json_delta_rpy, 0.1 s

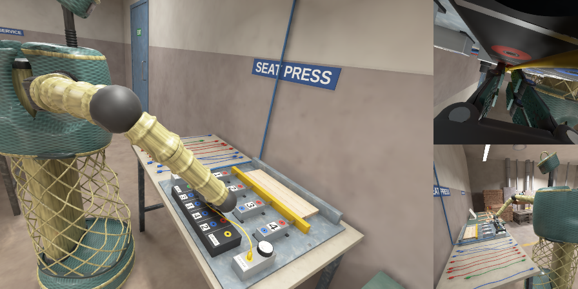R 678 -233 88, -47 81 -34, -86 -50 0, 14. Base. Camera 688 -1067 649, 6 92 -38, 99 -1 12

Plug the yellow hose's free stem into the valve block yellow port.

{"arm": {"position": {"x": 0.0, "y": 0.0, "z": 2.0}, "grip": 0.00}}
